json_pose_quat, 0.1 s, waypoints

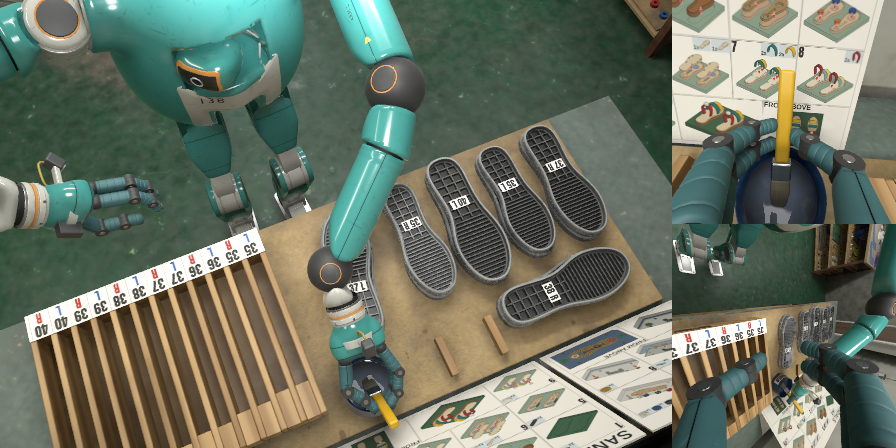R 397 -204 307, 1 71 -70, -1 70 71, 36, tips 0 -27 146, 12 26 147, -12 26 147. L 772 29 111, 88 0 -48, 1 -100 2, 10, tips 0 13 145, 12 -14 146, -12 -14 146. Base. Camera 842 -56 1118, -35 13 -93, 38 92 -2
{"right": {"position": [0.397, -0.204, 0.307], "rotation": [0.004, -0.002, 0.923, 0.385], "gripper": 0.036, "thumb": [0.000, -0.027, 0.146], "index": [0.012, 0.026, 0.147], "middle": [-0.012, 0.026, 0.147]}, "left": {"position": [0.772, 0.029, 0.111], "rotation": [0.005, 0.861, 0.012, 0.508], "gripper": 0.010, "thumb": [0.000, 0.013, 0.145], "index": [0.012, -0.014, 0.146], "middle": [-0.012, -0.014, 0.146]}, "base": [0.000, 0.000, 0.000]}

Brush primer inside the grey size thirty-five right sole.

{"right": {"position": [0.396, -0.204, 0.307]}, "left": {"position": [0.771, 0.030, 0.158], "gripper": 0.000, "thumb": [0.000, -0.009, 0.134], "index": [0.012, 0.005, 0.137], "middle": [-0.012, 0.004, 0.138]}}
